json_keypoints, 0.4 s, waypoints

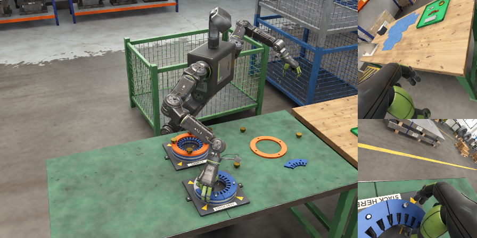R 399 -671 62, -3 -1 -100, 14 -99 1, 59, tips 15 9 124, 24 84 126, 6 84 126, -10 40 62, -21 40 57. L 344 485 169, 1 1 -100, -99 -16 -1, 58, tips 15 -10 124, 24 -84 126, 7 -83 125, -10 -40 66, -21 -40 59. Base. Camera 977 -1740 1217, -48 70 -53, 83 56 -1
{"right": {"points": [402.3, -669.2, 182.0, 393.2, -631.3, 61.8, 404.6, -710.0, 62.4], "thumb": [15.1, 9.4, 124.4], "index": [24.0, 83.6, 125.6], "middle": [6.3, 84.1, 125.7], "ring": [-10.0, 40.0, 61.9], "little": [-21.4, 39.8, 57.2]}, "left": {"points": [342.7, 483.5, 288.8, 305.1, 478.9, 168.4, 382.6, 491.2, 169.3], "thumb": [15.2, -10.0, 124.4], "index": [24.1, -83.5, 125.6], "middle": [6.8, -83.4, 125.4], "ring": [-10.0, -39.9, 65.8], "little": [-21.1, -39.6, 59.3]}, "base": [0.0, 0.0, 0.000]}

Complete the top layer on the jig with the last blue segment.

{"right": {"points": [408.7, -655.6, 211.6, 399.1, -618.5, 91.4, 411.6, -695.7, 91.9], "thumb": [15.3, 9.7, 124.4], "index": [24.0, 84.5, 125.6], "middle": [6.3, 83.0, 125.7], "ring": [-10.0, 40.0, 64.5], "little": [-21.3, 39.5, 59.0]}, "left": {"points": [342.7, 483.8, 288.9, 305.0, 479.0, 168.5, 382.5, 491.3, 169.3], "thumb": [15.2, -9.4, 124.4], "index": [24.0, -84.1, 125.5], "middle": [6.8, -84.0, 125.4], "ring": [-10.0, -40.0, 65.6], "little": [-20.8, -39.7, 59.3]}, "base": [0.0, 0.1, 0.000]}
